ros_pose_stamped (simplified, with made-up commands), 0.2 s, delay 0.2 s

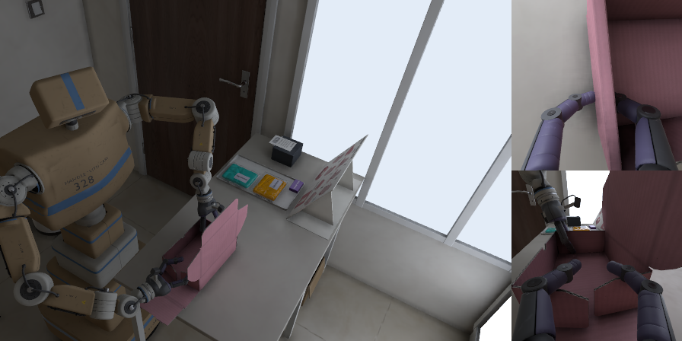R 511 -52 77, 27 96 -6, 96 -27 -1, 34, tips 0 -29 146, 0 21 145. L 487 162 20, 36 -16 -92, -13 -98 12, 6, tips 0 16 145, 0 -7 142. Base. Camera 1019 -741 1297, -29 69 -66, 88 47 10
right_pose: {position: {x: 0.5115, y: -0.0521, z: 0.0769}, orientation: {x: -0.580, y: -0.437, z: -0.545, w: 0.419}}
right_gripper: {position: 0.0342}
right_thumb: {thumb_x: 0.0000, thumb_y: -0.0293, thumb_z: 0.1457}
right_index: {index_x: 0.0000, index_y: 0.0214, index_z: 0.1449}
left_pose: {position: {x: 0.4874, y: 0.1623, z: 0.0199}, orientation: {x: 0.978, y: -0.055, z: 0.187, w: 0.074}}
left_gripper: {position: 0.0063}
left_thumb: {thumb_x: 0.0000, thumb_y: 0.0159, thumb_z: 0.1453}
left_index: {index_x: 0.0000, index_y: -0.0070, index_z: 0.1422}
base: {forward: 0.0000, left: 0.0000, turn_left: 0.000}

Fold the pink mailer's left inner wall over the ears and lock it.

right_pose: {position: {x: 0.5113, y: -0.0529, z: 0.0671}, orientation: {x: -0.586, y: -0.432, z: -0.540, w: 0.423}}
right_gripper: {position: 0.0410}
right_thumb: {thumb_x: 0.0000, thumb_y: -0.0289, thumb_z: 0.1457}
right_index: {index_x: 0.0000, index_y: 0.0280, index_z: 0.1460}
left_pose: {position: {x: 0.4877, y: 0.1652, z: 0.0221}, orientation: {x: 0.969, y: -0.066, z: 0.184, w: 0.148}}
left_gripper: {position: 0.0005}
left_thumb: {thumb_x: 0.0000, thumb_y: -0.0132, thumb_z: 0.1273}
left_index: {index_x: 0.0000, index_y: 0.0177, index_z: 0.1280}
